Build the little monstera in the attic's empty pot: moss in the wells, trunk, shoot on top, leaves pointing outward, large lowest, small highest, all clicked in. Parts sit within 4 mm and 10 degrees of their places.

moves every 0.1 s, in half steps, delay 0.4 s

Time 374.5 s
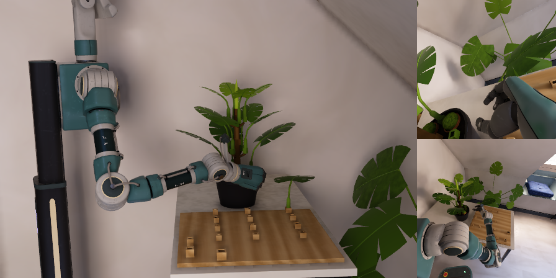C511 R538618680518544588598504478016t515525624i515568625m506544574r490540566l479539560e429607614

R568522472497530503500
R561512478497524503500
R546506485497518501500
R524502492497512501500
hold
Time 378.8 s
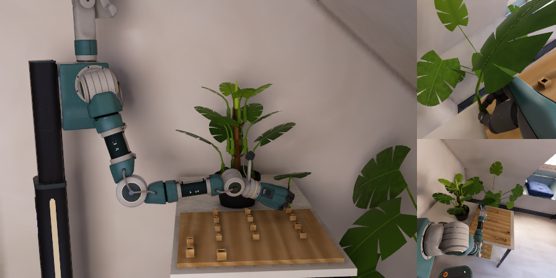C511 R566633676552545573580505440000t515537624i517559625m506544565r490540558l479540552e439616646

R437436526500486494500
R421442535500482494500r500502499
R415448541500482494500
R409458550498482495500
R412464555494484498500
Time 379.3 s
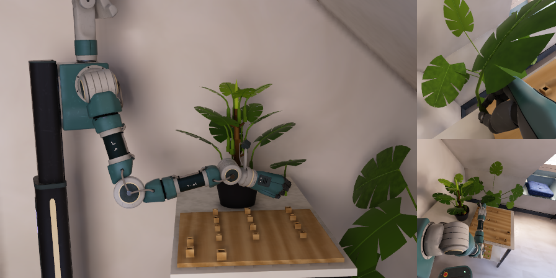C511 R562621678551544574582503442000t515537624i517559625m506545563r490542556l478542551e436616642

R426476558489488500500
R439484556487492502500e480504508
R454492549486494503500e495500496
R467494539488496504500e503500499
R483498524t503515495e502500505
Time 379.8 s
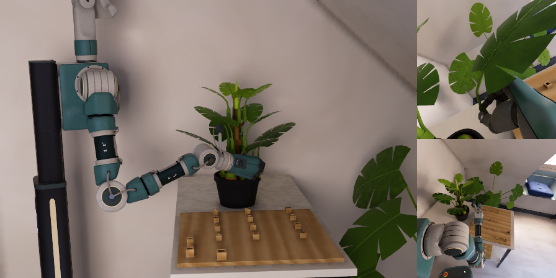C511 R540609689541543580589498455000t515537624i517558625m506546563r490543556l478542550e423618638

Re501500503
hold
hold
R497500501
R497502501
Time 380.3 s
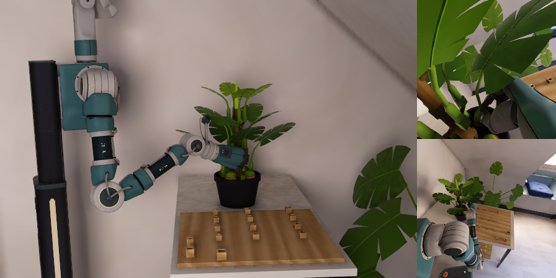C511 R529606700537552577591496459000t516537624i517559625m506546563r490543556l478542550e420619640

R496508501498500506500
R496514501497500509500
R496512501
R497510501
hold
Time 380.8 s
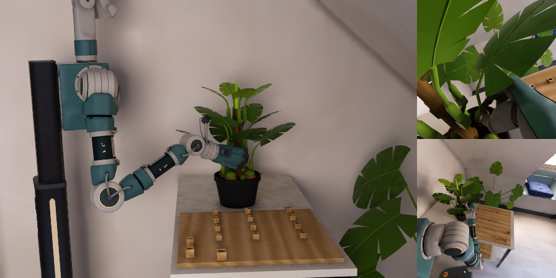C511 R529606700537552577591496459001t516536624i517559625m506546563r490543556l478542550e420618640

hold
hold
R499504502499498502500
R499508502501496503500
R499508502
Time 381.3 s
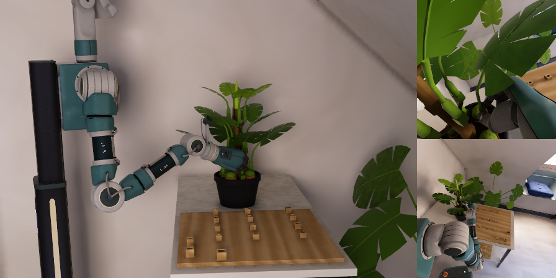C511 R528609699534555576591500459001t516536624i517559625m506546563r490543556l478542550e421618640

R497510501
R497508501
R497508501
hold
hold
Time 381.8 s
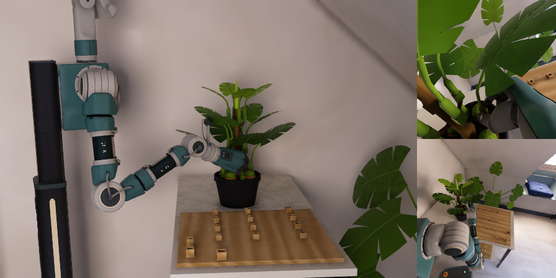C511 R528610700532555577592501461001t516536624i517559625m506546563r490543556l478542550e421618639

hold
R499508502
R497516501500502500500
R497516501
R497512503
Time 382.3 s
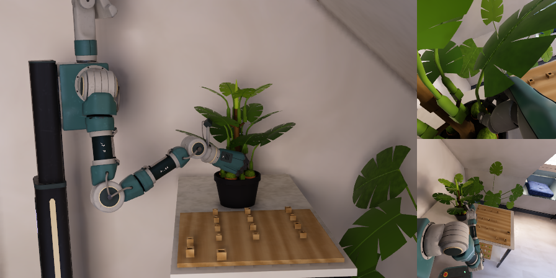C511 R528611700532555577592501461001t516536624i517559625m506546563r490543556l478542550e421618639

R499510502
hold
R497508501
hold
hold
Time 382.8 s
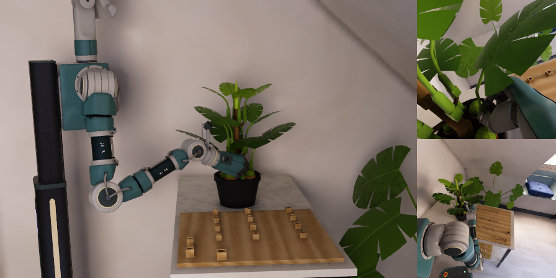C511 R528613699533554577592501460001t517536624i517559625m506546563r490543556l478542550e419618639

R499512504t502520492i502481492
R499516504t502522491i502479491
R497518503
R497520503
R497522503
R497520503
R499512504
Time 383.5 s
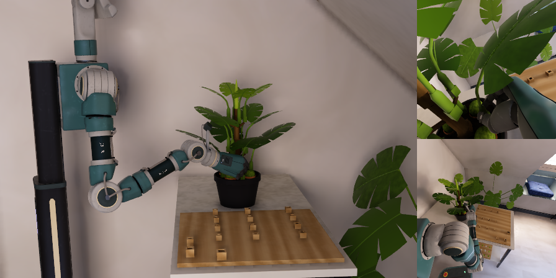C511 R528614699533554577592500460001t517537624i517559625m506546563r490543556l478542550e419618639

R499504504
R499498504
R499494504
hold
hold
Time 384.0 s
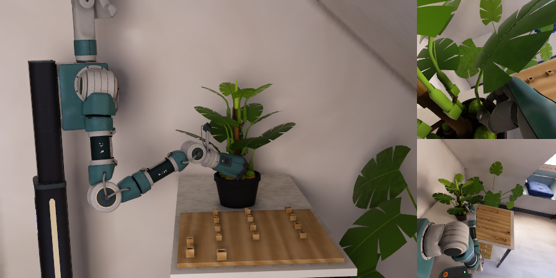C511 R528614699534554577592500460000t518537624i516559625m506545563r490543556l478542550e419618639

R497498501
hold
Rt502516494i503483493
R497500501t501505498i501494498
R497502501t500499500i500501500
Rt500499500i500501500
R495500496t500499500i500501500
R490492486t501498500i500502500
R486484474t500493500i499505500m500500502r500499501l500499501
R483480464t500491500i499507500m500501504r500499502l501497503
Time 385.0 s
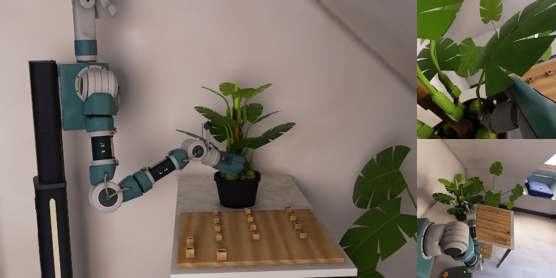C511 R528613700533555577592501460002t515536624i516561625m506545563r490543556l478542550e419618640

R480478461i499505500m500499505r500498506l500499504e489488454
R477478458i500502500m500498507r500499504l500499503e484484450
R472480454501498498500t500498500r500498506l500500506e476482449
R461498450503496497500t499493500i500506500m500499504r500499505l501499504
R447518447505496498500m500500502l501500504
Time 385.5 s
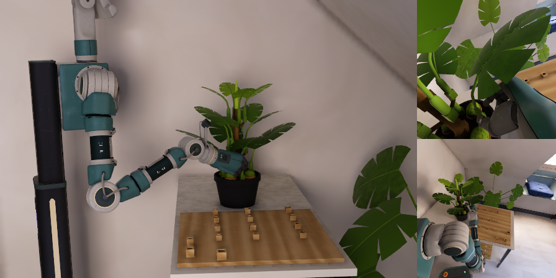C511 R526610695533555577592501460012t516529624i515566626m506546565r490543557l478540552e418617635

R442530455504496499500t500495500m500500502
R443532469m500500502r500500501
R449524483497502501500
R458512491495506502500
R475502497
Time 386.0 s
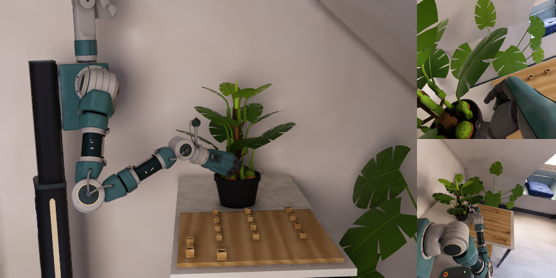C511 R516609680532552579592501462023t515520624i515574626m506543573r490540565l479539559e403610619

R491502501497502501500
hold
hold
hold
hold
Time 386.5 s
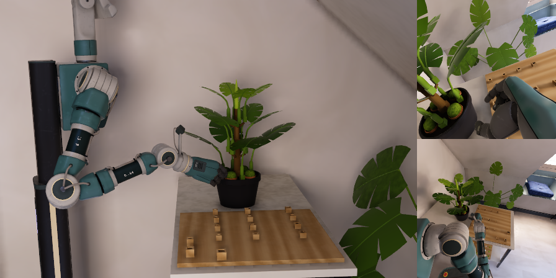C511 R506612676533554577592501460025t515519624i515575626m506543574r490540566l479539559e393608619

hold
R501504503
hold
hold
hold
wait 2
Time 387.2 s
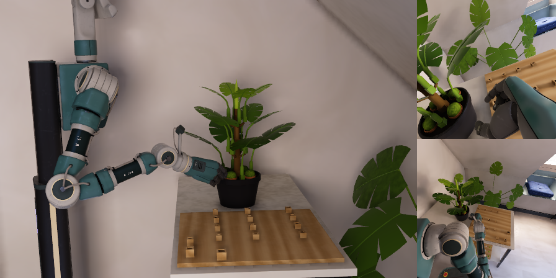C511 R506613677533555577592501460025t515519624i515575626m506543574r490540566l479539559e393608619

hold
hold
hold
hold
hold
